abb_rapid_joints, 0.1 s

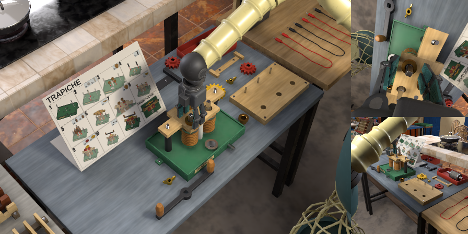R joints 118 3 66 93 -61 -69 -4, 663 225 160, 1 1 -100, 99 -13 1, 60. Torso joints 582. Base. Camera 43 1128 1407, 40 -52 -75, -80 -60 0
MoveAbsJ [118.4,3.0,66.2,92.6,-61.1,-68.8,-4.0], vmax, fine, tool0;
g_MoveTo 59.9;
Set_torso [581.7];
Set_base [0.0,0.0,0.0];

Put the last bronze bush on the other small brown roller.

MoveAbsJ [118.9,3.2,66.4,92.8,-60.6,-69.1,-4.1], vmax, fine, tool0;
